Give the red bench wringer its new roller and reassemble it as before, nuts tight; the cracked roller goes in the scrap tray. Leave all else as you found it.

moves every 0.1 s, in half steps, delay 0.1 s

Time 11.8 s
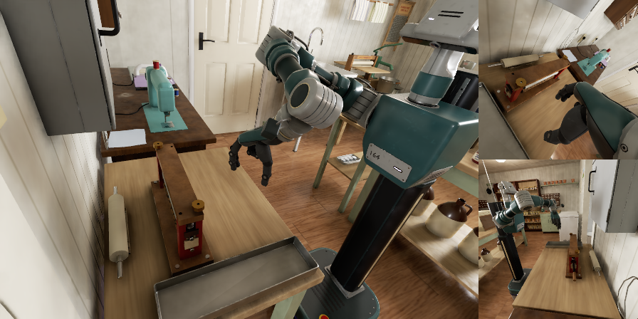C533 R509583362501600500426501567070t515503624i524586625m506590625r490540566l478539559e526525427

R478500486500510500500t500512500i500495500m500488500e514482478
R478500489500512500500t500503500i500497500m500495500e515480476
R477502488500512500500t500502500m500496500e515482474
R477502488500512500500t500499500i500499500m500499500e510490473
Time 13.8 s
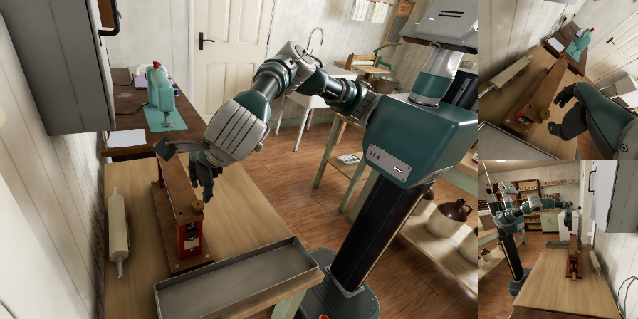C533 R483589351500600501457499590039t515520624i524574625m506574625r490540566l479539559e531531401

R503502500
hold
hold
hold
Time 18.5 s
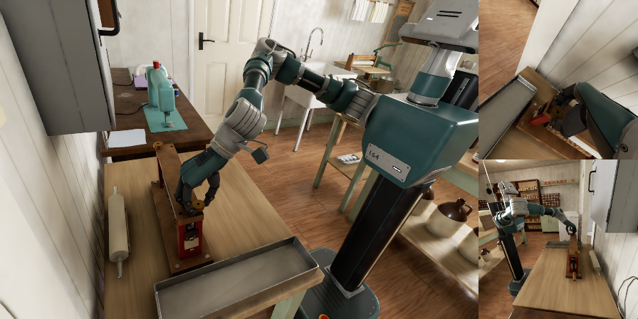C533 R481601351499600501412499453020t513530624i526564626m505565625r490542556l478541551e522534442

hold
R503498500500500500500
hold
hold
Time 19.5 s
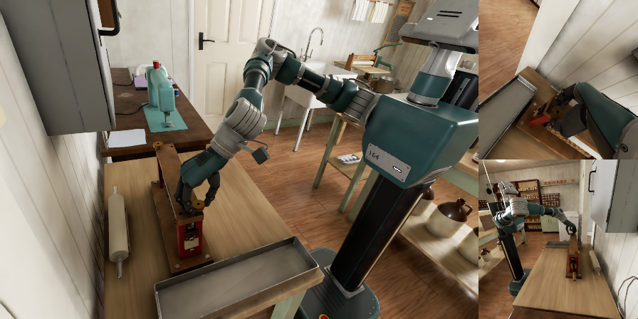C533 R481601351498600502412499452022t515529624i524566626m505566625r490543556l478542551e522534441

Rt501498500i500501500m500501500
Rt500497499i500502499m500502499
R503502500500502500500t500492500i500508499m501508499r500499502l500499501
R507502498t501491500i500509499m502510499r500498506l501498505
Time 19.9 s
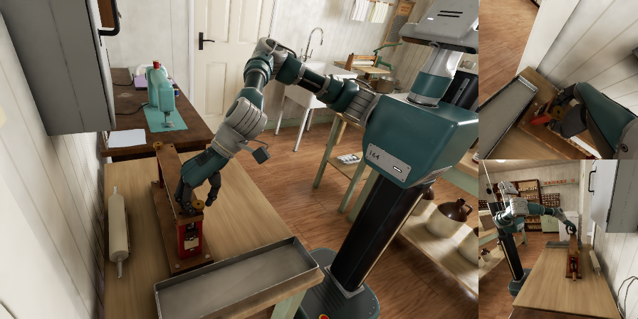C533 R482601351500600501412500453028t514526624i523569626m504570626r490543556l478542551e522534441

R533500492t501493501i500506500m502507500r500499504l500499504
R557498488m501501500r500499507l500499503
R556496495l500500502
R543498512m500492499r500499504
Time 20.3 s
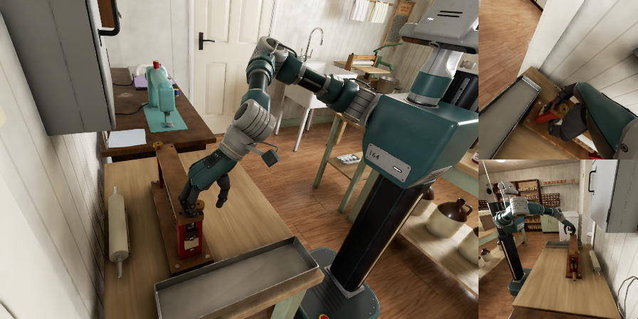C533 R486601349499600501411500454047t515517624i523577625m506582626r490541561l478540555e522533440

R520498537m499491499r500500502l501500502
R498500553500502500500m499493499
R476502559m498496500l500500502
R459504554l500500502
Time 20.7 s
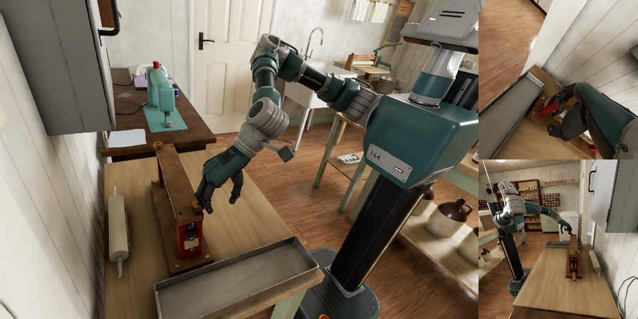C533 R493600354499600501412499453043t515517624i523577625m507573624r490540566l479539557e523532447

R455504524m499502501
R457502488m500503500
R471498448e492498447
R484498431i501502500
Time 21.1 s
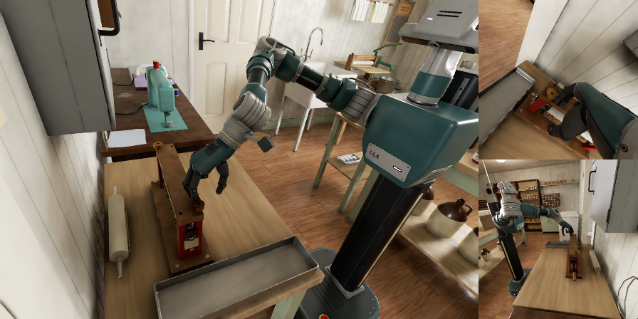C533 R484601361500600501411500454043t515517624i523575625m506575625r490540566l478539559e523534451

R497496448
R502498481
hold
R500498503
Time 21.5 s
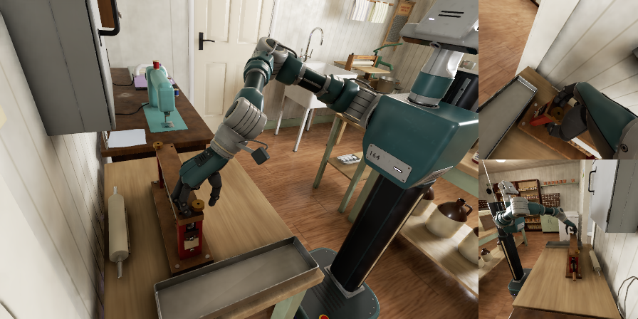C533 R481601350499600501411500454045t515517624i524577625m506576625r490540566l478539559e522534441

R507498498
R536500489
R564500485
R561498496
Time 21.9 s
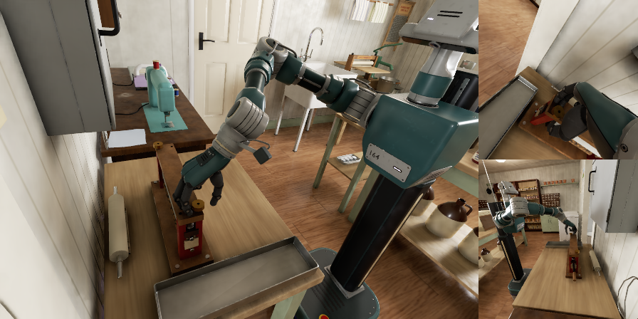C533 R484601350499600501411500454045t515517624i524577625m506577625r490540566l478539559e522533441

R546500512
R521500536m500490499
R498500553m499492499
R474502561m498494499
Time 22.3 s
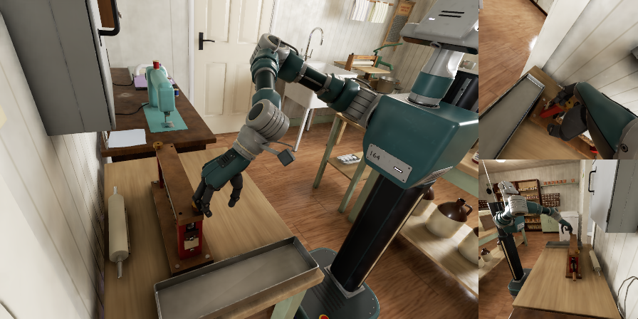C533 R493600351499600501412499453046t515517624i524577625m508578625r490540566l478539559e523532444

R459504554m498500500
R456504525m500502501e500504513
R460502490m500504501
R485498456
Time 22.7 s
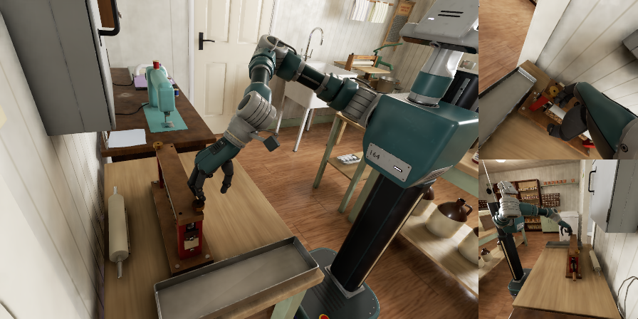C533 R486601362499600501411500454042t515517624i524575625m506573625r490540566l478539559e524533453

R514498441m500502500
R537498438
R552498447i502496500
R552500477i501493500
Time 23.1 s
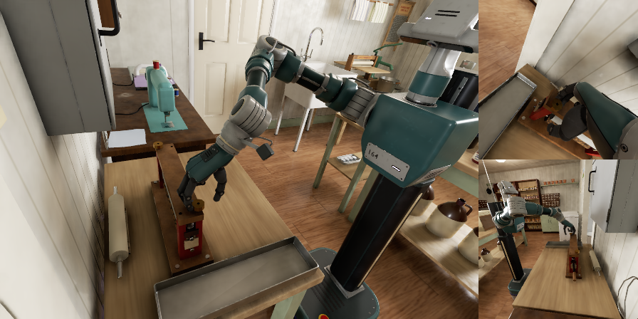C533 R484601353499600501410500455050t515517624i523583625m505582626r490540566l478539559e522532443

R543500510i500498500m501489499
R520498537m500491499
R496500552m500494499
R474502561
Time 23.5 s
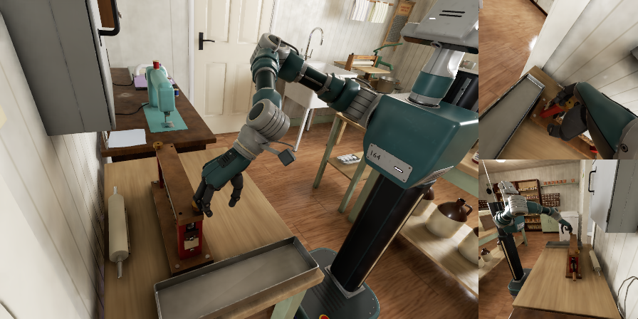C533 R493600351499600501412499453045t515517624i524576625m508577625r490540566l478539559e523531443

R461504556
R456504525m499504501e502504511
R458502489i500504501m499504501
R488498456i500502500m500504501
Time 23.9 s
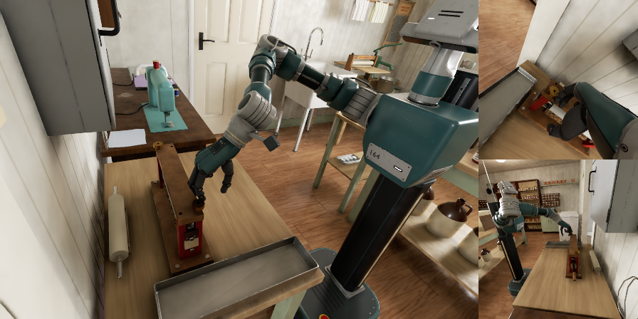C533 R486601362499600501411500454042t515517624i524575625m507573625r490540566l478539559e524533452

R516498442i500501500
R538496439i502501500
R551498448i502494500
R552500477i501492500m501494499
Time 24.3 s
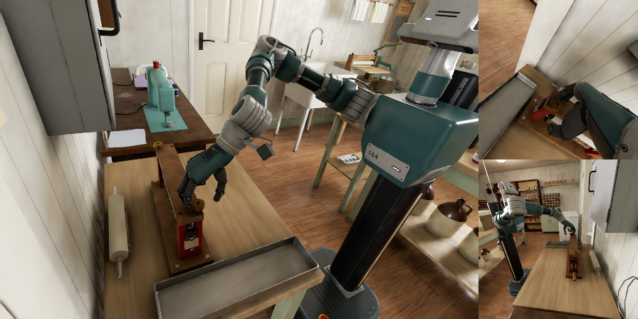C533 R485600353499600501411500455051t515517624i523583626m505582626r490540566l478539559e523532443

R541500508i500498500m501488498
R517498538m500492498
R496500552
R474502561
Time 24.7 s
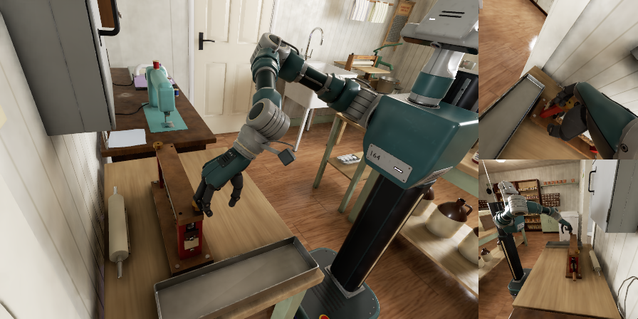C533 R493600351499600501412499453044t515517624i524576626m508575625r490540566l478539559e523531443

R460506557e505506544
R456506525m499504502
R462502487i500505500m499504501
R488500456i500501500
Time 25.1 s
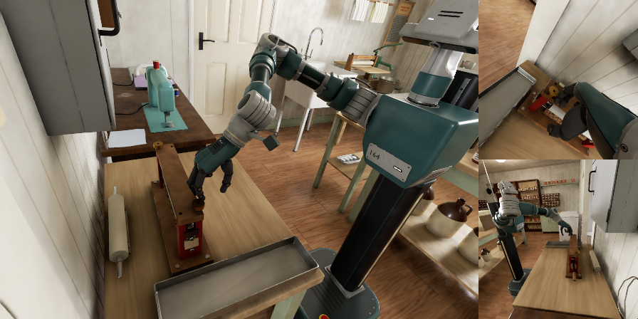C533 R486600362499600501411500454043t515517624i524576626m507574624r490540566l478539559e524532452

R514496441
R537496440i502501500
R553498450i502494500
R552498477i501493500
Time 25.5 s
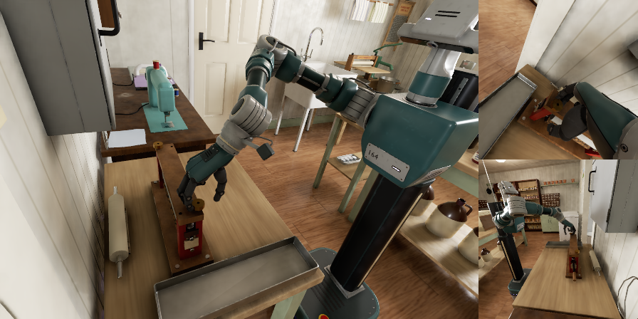C533 R484600354499600501411500455049t515517624i522584626m505578625r490540566l478539559e523532443

R541500508i500498500m502488499
R517498538m501492499
R496500552m500495500
R476502559m499497500
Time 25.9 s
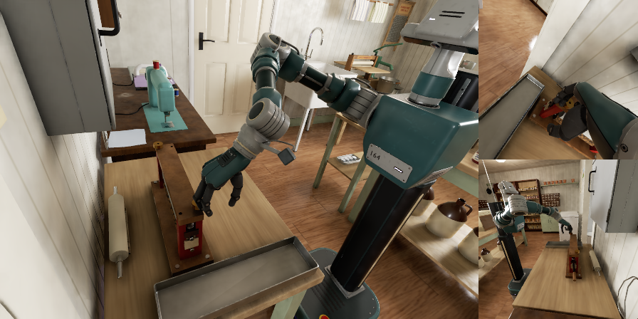C533 R493600350499600501411499454045t515517624i524576626m507577625r490540566l478539559e523531444

R462506554m499503501e505506544
R458506523i500502500m499503501
R462500487i500503500m499504500
R490498457
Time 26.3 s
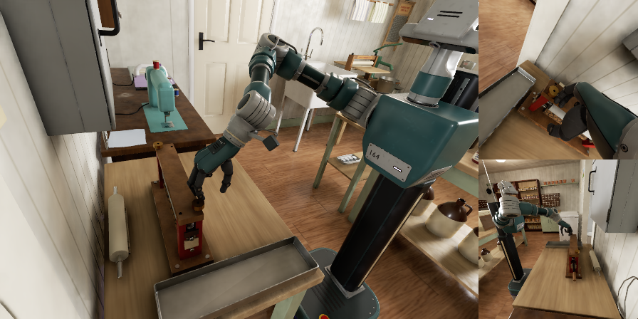C533 R486600362499600501411500454043t515517624i524576625m507573625r490540566l478539559e524532452

R516498442m500502500
R538498439
R548498453i502492500
R549500482i500494500
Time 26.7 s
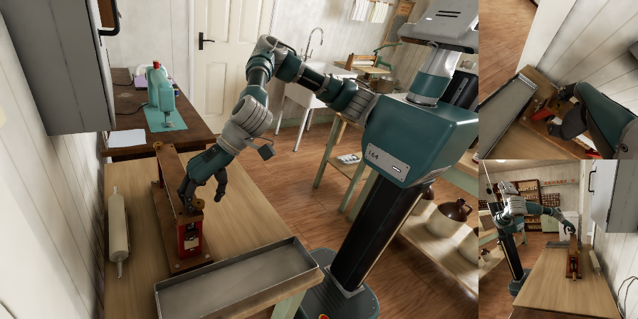C533 R485600352499600501411500455050t515517624i524581625m506584626r490540566l478539559e523532442

R538500513i500498500m500490499
R515498536i499500500
R497500550i500501500m499497499
R476504559e506502549
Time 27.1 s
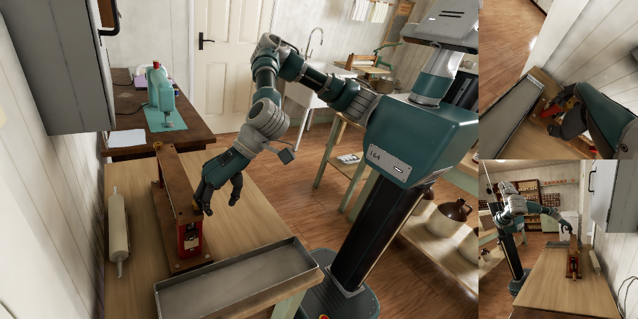C533 R493600350499600501411499454044t515517624i524576625m508577625r490540566l478539559e523531444

R462504554m498503501
R458504523m499504501
R461502486i500503500m500503501
R471498448
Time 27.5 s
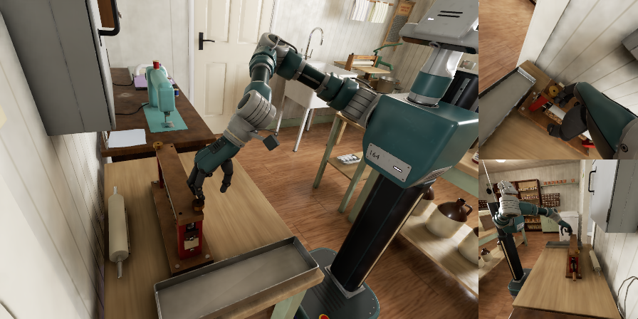C533 R486600362499600501411500454043t515517624i524576625m506574625r490540566l478539559e524532452

R484496431
R497496448
hold
R502498501
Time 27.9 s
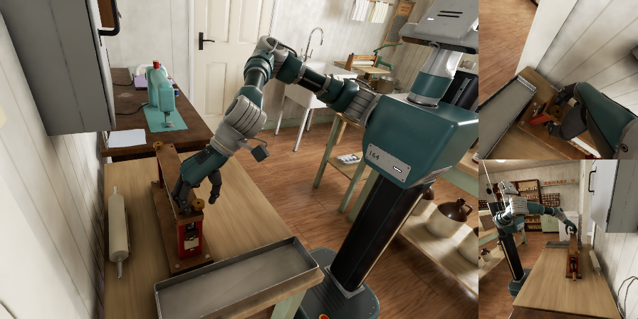C533 R481600351500600501411500454045t515517624i524577625m506576625r490540566l478539559e522533441

hold
Rt500503500i500498500m500497500
Rt500506500i500495500m500495500
Rm500495500
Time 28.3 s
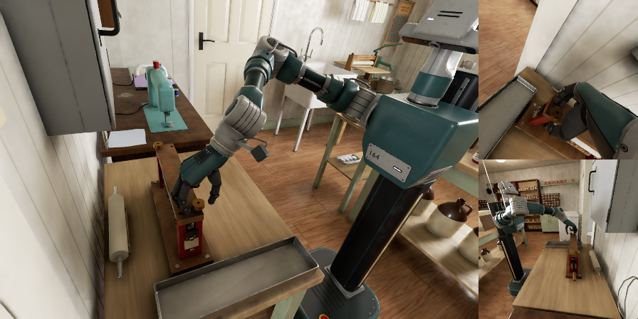C533 R481600351499600501411500454044t515517624i524577625m506576625r490540566l478539559e522533441

Rt500505500i500495500m500495500
Rt500504500i500496500m500495500
R503500500t500504500i500496500m500495500
Rt500505500i500496500m500495500
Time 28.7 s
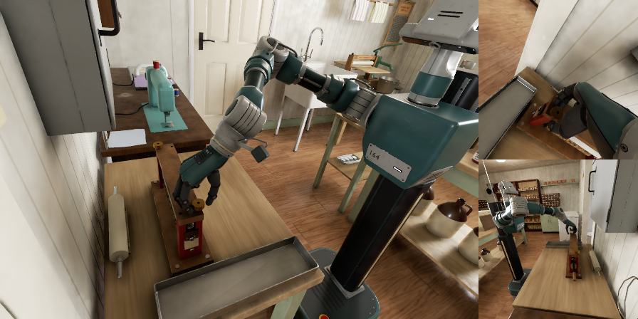C533 R481600351499600501411500454031t515524625i524570625m506569625r490540566l478539559e522533441

Rt500505500i500496500m501500500
Rt500500499i500496500
R503498500i500496500m500500499
R503496500t500502499i499500500m500498499
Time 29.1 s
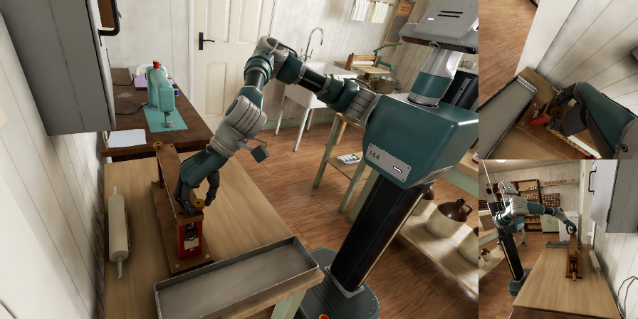C533 R481600351499600501411500454025t515527625i524566625m507568626r490540566l478539559e522533441

R503492500t501509499i499497499m499495499r500500499l500500499
R503490500t501516497i499494498m500492498r500500497l501500497
R503492500t501518496i499492498m500491497
Rt501517495r500500497l501501497
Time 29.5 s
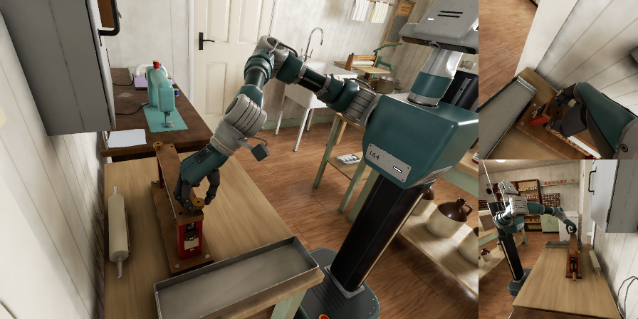C533 R481599351499600501411500454022t515528624i523565625m506567626r490540565l479539558e522533441

Ri499491497m499490496r500500497
Rr500500497l500500498
R503496500r500500497l500500498
R504486498
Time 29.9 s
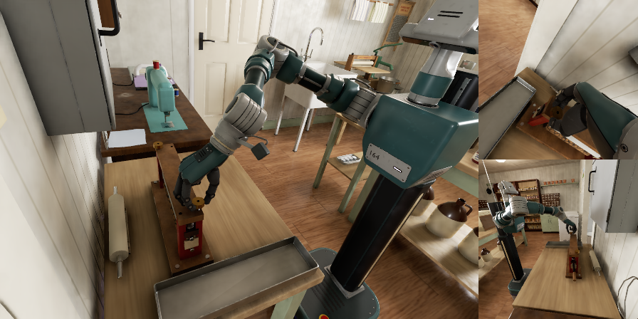C533 R481599351499600501411500454021t515529624i524564625m506567625r490540561l479540555e522533441

R507474500i499493498m500491497r500501497l500501498
R514470511
R524476525
R541492546t500517495r500501499l500501498
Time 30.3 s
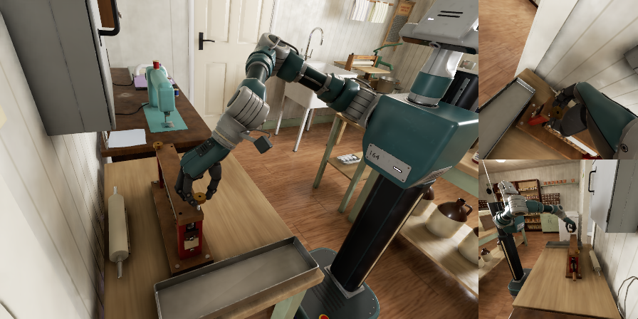C533 R482595352499600501411500454021t515529624i524564625m506567625r490541558l478541552e523531443

R556512562502502501500e512492561
R561528568e512500567
R563540570501502498500r499501499e511512566
R560550567e510520563
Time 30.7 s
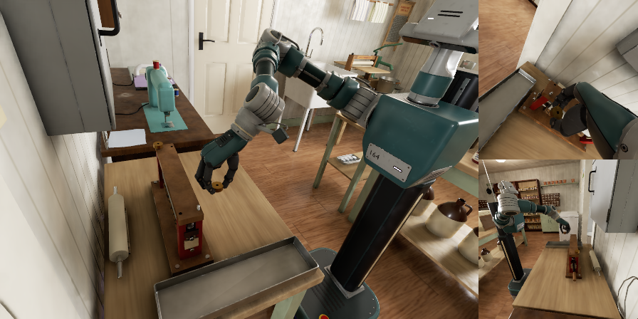C533 R492596364498600501411499455021t514529624i524564625m506567625r490542557l478542551e526529456

R558554563500502500500
R556558562500502500500
R554562561501502498500
R554566558501502498500
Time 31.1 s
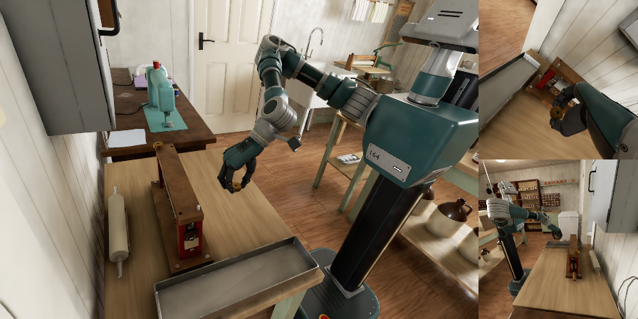C533 R505608378499600501410499456021t514529624i524564625m506567625r490542556l478542550e528535469

R552568557501502498500
R549572554500502500500e512564551
R547576550500502500500e514578545
R542578547500502500500e517578540
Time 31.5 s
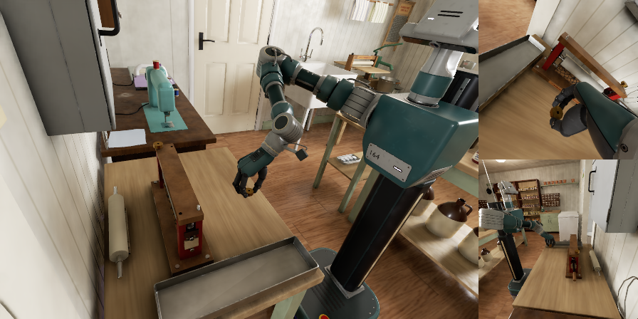C533 R516624391499600501409500458021t514529624i524564625m506567625r490542556l478542550e530546479

R537578540500502500500e518572536
R526570525
R513558510
R506540502
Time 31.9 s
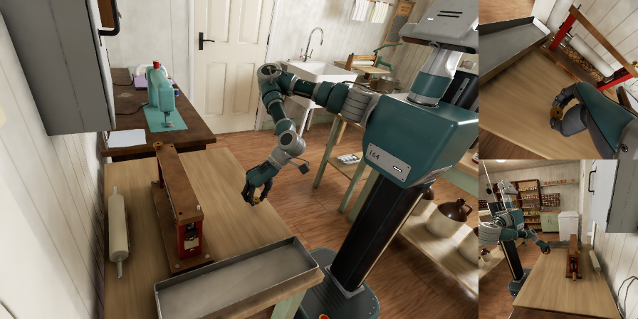C533 R524641400499600501409500459021t514529624i524564625m506567625r490542556l478542550e533561485

R504524501
R502510501
hold
R501498498500502500500t502517495r500501500
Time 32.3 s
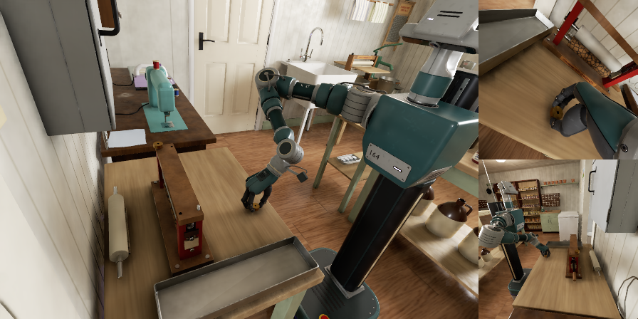C533 R524647401499600501409500458021t514529624i524564625m506567625r490542556l478542550e532564484

hold
hold
hold
hold
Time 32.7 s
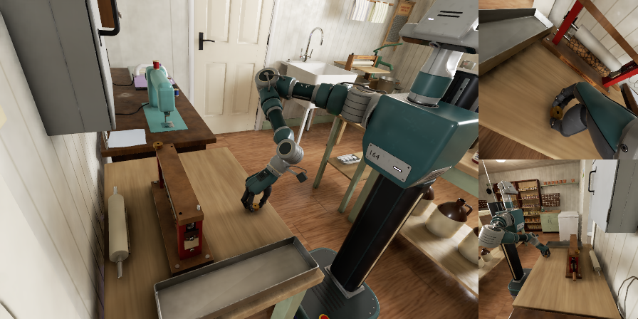C533 R524647401500600501409500459021t515529624i524564625m506567625r490543556l478542550e532564484

hold
R501500498
hold
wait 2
R504500498t501509498i499496499m500495498
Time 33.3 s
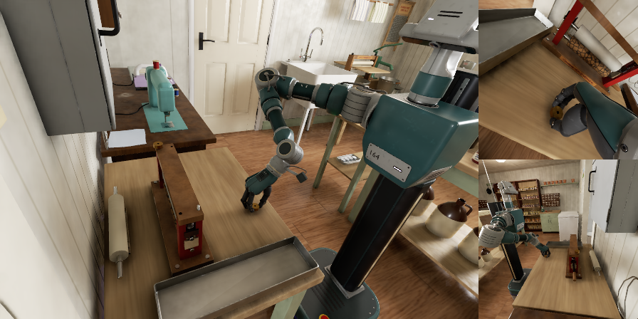C533 R524647400500600501409500459021t515529624i524564625m506567625r490543556l478542550e532564484

Rt500499500i500499500m500499500
Ri500501500m500501500
Rt500499500i500502500m500502500
Rt500499500i500502500m500502500
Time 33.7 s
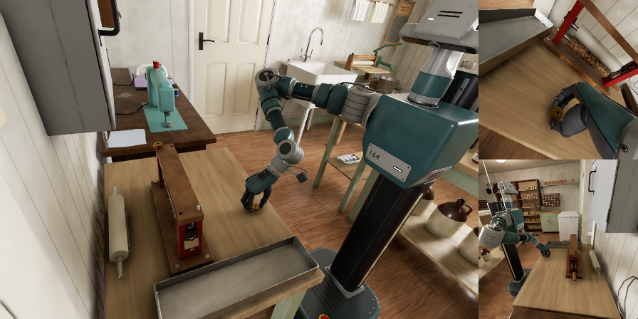C533 R524647400500600501409500459025t514527624i524566625m506568626r490543556l478542550e532564484

Rt500498500i500503500m500503500
R504498498t500493500i500506500m500505500r500498503l500498503
R504492498m500504500r500499503l500499503
R503478500t501496500m500502500r500498506l501498506
R500464500i500502500r500499505l501499503
